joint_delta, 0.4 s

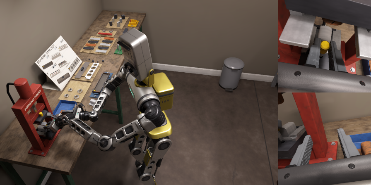R joints 29 31 -62 99 -52 -76 -87, 554 -196 103, 94 -33 3, -33 -94 0, 50. L joints 63 2 -65 65 26 -45 -145, 652 -99 138, 73 -43 -53, -50 -86 0, 17. Torso joints 460. Base. Camera 350 1009 1288, -20 -71 -67, -95 30 -3

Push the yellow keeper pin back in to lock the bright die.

L493500497497493508503483 B500500500
